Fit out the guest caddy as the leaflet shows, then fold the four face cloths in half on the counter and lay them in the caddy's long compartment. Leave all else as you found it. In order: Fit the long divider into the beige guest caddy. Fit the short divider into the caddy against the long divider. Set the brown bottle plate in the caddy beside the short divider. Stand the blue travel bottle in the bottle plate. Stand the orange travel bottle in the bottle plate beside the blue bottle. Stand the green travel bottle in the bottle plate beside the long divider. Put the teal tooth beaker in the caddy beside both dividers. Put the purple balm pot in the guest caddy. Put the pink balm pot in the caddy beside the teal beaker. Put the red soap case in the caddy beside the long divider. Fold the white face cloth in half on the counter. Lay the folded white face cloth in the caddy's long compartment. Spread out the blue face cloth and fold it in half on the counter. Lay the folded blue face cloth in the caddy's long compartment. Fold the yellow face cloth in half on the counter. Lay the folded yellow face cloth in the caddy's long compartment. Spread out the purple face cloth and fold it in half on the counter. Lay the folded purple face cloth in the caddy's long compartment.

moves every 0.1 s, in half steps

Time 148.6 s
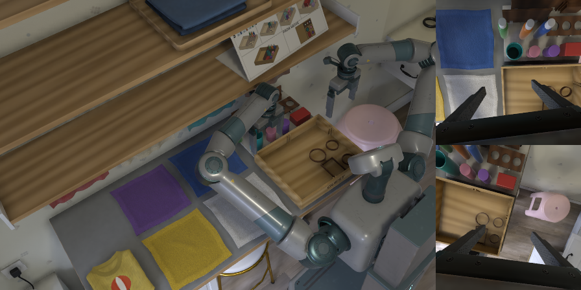C551 R595850575500600500575500566128e678797583 L519858540500600500575500566128e470805472

R501498497 L501498497
L497498495503502501500
L489496490506504501500
L480492482509508504500
L470488474515512505500
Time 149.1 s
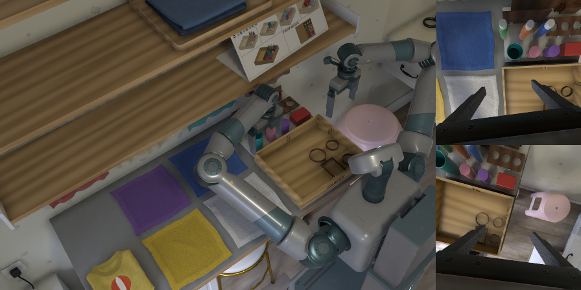C551 R595850575500600500575500566128e678798583 L517858539499600502577499564128e468805470

L462486469519518507500
L455484464523522507500
L449484463524524509500
L447482460524524509500
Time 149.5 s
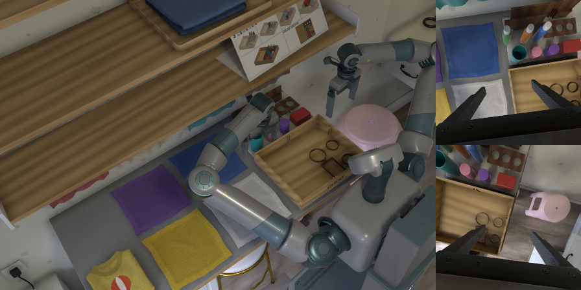C551 R595850575500600500575500566128e678798583 L510855534496599515584495554128e461806458

L447482460524524509500
L450480460526524508500e460522407
L450480460526524508500e463526405
L450480460524522509500e466528403
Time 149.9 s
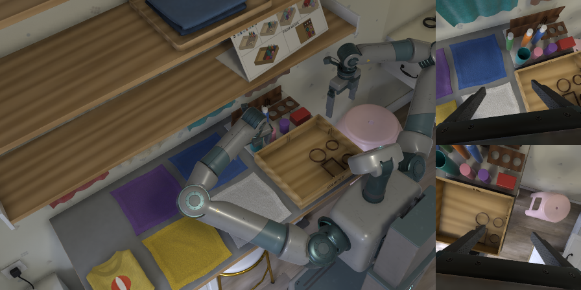C551 R595850575500600500575500566128e678797583 L501852528494595531591492541128e454810442

L449480459524522509500e468536402
L450480460524524509500e472540400
L450480460527524509500
L450480460525524510500
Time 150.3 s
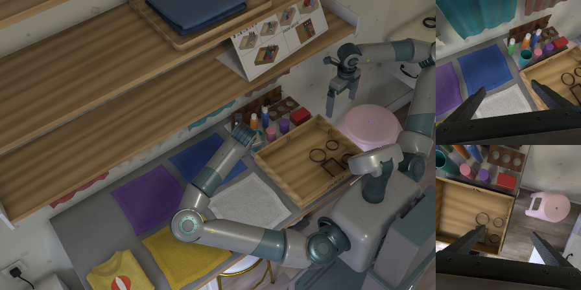C551 R595850575500600500575500566128e678798583 L492849521495589545596492526128e449816425

L452480459525522510500
L452480459524524509500
L452478459526524508500
L452478459526524508500
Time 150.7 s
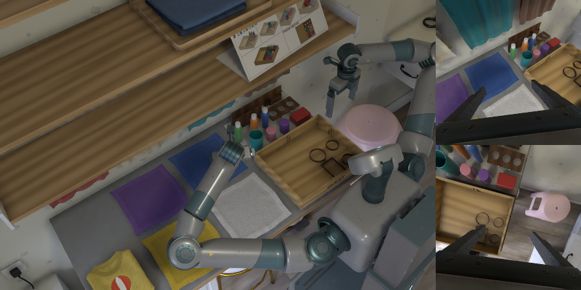C551 R595850575500600500575500566128e678798583 L484846514498581559599495511128e447825407

L455478462524522509500
L460480466521520508500
L469484472518516506500
L475488478515512505500
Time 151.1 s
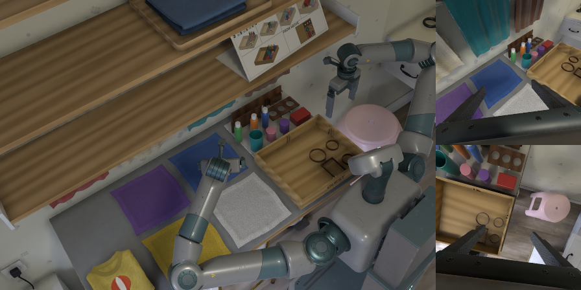C551 R595850574500600500575500566128e678798583 L476843508502572569600499498128e448833392

L483492484509508504500
hold
hold
hold
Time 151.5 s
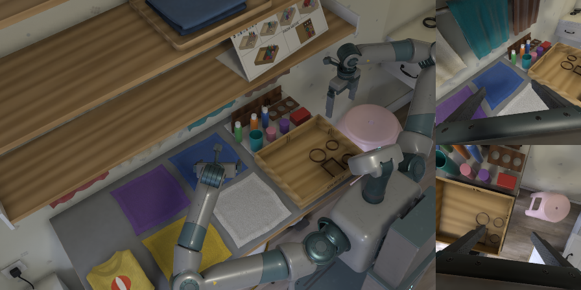C551 R595850574500600500575500566128e678798583 L474842507504569572600500494128e449835387

hold
hold
L503498498
L505496497
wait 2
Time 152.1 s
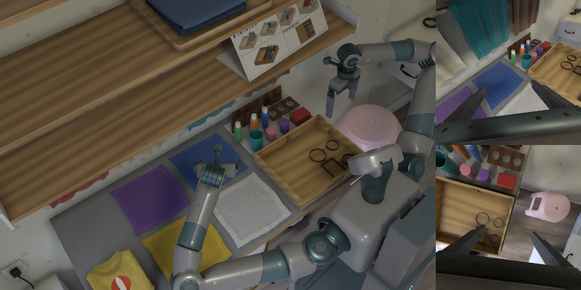C551 R595850575500600500575500566128e678798583 L474842506504570572600500494128e449835387

hold
R496500500501504502500
R488500503500508504493
R477504509502516508500
R469506514503522512494
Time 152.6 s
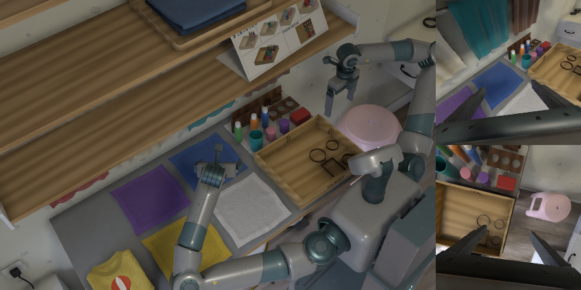C551 R593850575498600500578501563121e677798584 L474842506504570572600500494128e449835387

R459508518504526514500
R455506518503530517494
R452506520503532517500e489494502
R450508521504534518494
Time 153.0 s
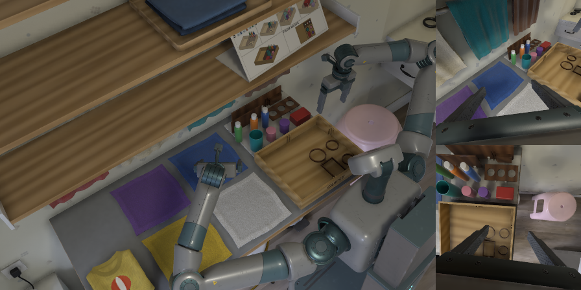C551 R585851579490599503587507549109e675798584 L474842506504570572600500494128e449835387

R451508523504534518500
R451508523504534518494
R451506523504534518500
R449506524504534518493
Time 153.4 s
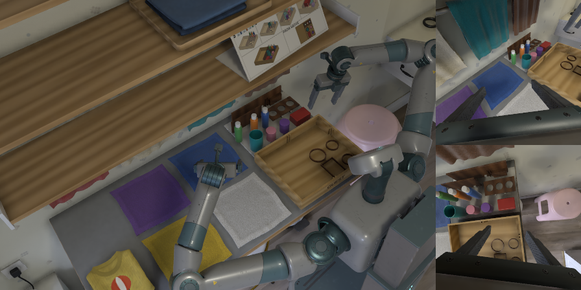C551 R576853583481598509594516530097e673797585 L474842506504570572600500494128e449835387

R450508521504532518500e482492502
R451508523504532518494e481490500
R453508522504534518500
R451506523504534518494
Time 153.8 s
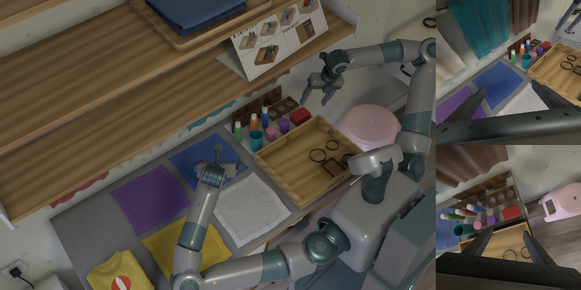C551 R567855587473595516596525512084e670795585 L474842506504570572600500495128e449835387

R451506523504534518500
R452506525504532518494
R454506524504532518500
R454506524505534520494e468488501
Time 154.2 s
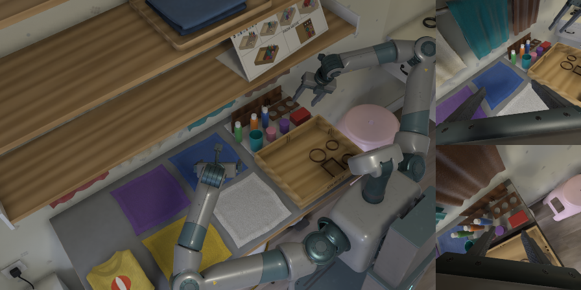C551 R559856591467591524593535493072e665794585 L474842506504570572600500495128e449835387

R454506524505534520500e464484499
R454506524504534518494e460482499
R454506524504534518500e455486499
R454506524504534518493e453488500
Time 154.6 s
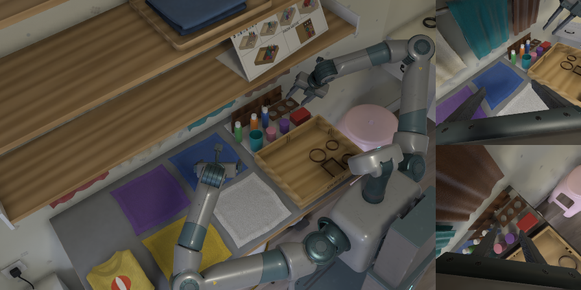C551 R550857596463587533586545476060e659791585 L474841506504570572600500494128e449835387

R455508526504532518500e451490500
R455506526504532518494
R455506526504532518500
R456506524504534518494
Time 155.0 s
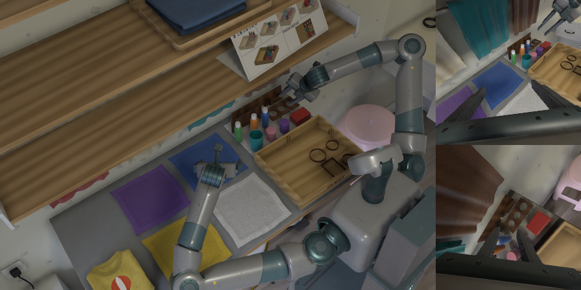C551 R542859600462582543574555461047e651789585 L474842506504570572600500495128e449835387

R455506526504534518500
R456508527504534518494
R451520535503530520500
R445534543501526521495e435520512
